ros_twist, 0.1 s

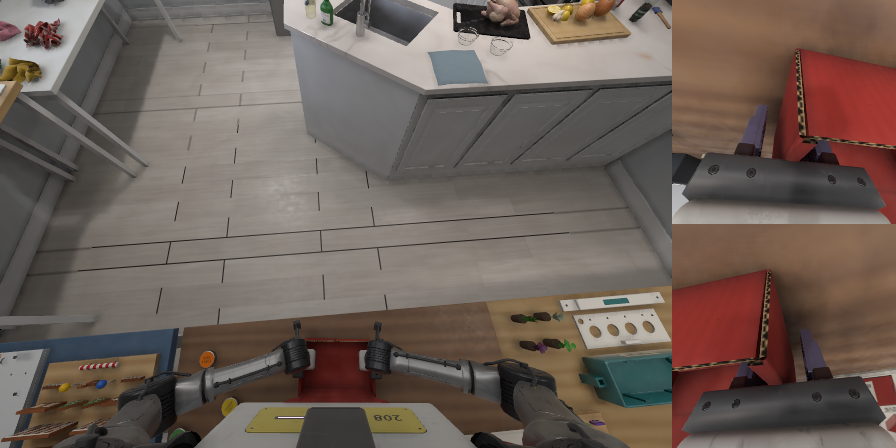R 52 -121 35, -26 0 -97, 0 -100 0, 39. L 55 114 35, -26 0 -97, -1 -100 0, 40. Base. Head 0 69. Camera 216 0 923, 36 0 -93, 0 -100 0

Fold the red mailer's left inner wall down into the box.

right_twist: {linear: {x: 0.000, y: 0.000, z: 0.000}, angular: {x: 0.00, y: 0.00, z: 0.00}}
right_gripper: {position: 0.049}
left_twist: {linear: {x: 0.000, y: 0.000, z: 0.000}, angular: {x: 0.00, y: 0.00, z: 0.00}}
left_gripper: {position: 0.049}
cmd_vel: {linear: {x: 0.000, y: 0.000}, angular: {z: 0.00}}
head: {pan: 0.00, tilt: 0.00}
